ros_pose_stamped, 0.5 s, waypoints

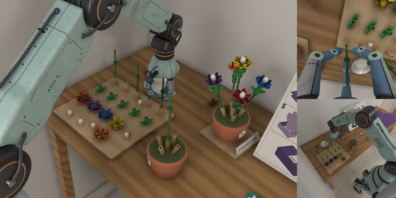R 560 96 875, 1 0 -100, 26 96 0, 28, tips 0 -22 146, 19 11 147, -19 11 146. Base. Camera -164 -546 1658, 55 54 -64, 71 -71 2
pose: {position: {x: 0.5598, y: 0.0961, z: 0.8751}, orientation: {x: 0.133, y: 0.991, z: 0.002, w: 0.004}}
gripper: {position: 0.0280}
thumb: {thumb_x: 0.0000, thumb_y: -0.0216, thumb_z: 0.1465}
index: {index_x: 0.0193, index_y: 0.0114, index_z: 0.1468}
middle: {middle_x: -0.0191, middle_y: 0.0110, middle_z: 0.1461}
base: {forward: 0.0000, left: 0.0000, turn_left: 0.000}

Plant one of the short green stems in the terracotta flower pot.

pose: {position: {x: 0.5601, y: 0.0971, z: 0.8651}, orientation: {x: 0.133, y: 0.991, z: 0.002, w: 0.005}}
gripper: {position: 0.0212}
thumb: {thumb_x: 0.0000, thumb_y: -0.0166, thumb_z: 0.1465}
index: {index_x: 0.0143, index_y: 0.0084, index_z: 0.1468}
middle: {middle_x: -0.0161, middle_y: 0.0090, middle_z: 0.1461}
base: {forward: -0.0001, left: -0.0001, turn_left: 0.000}
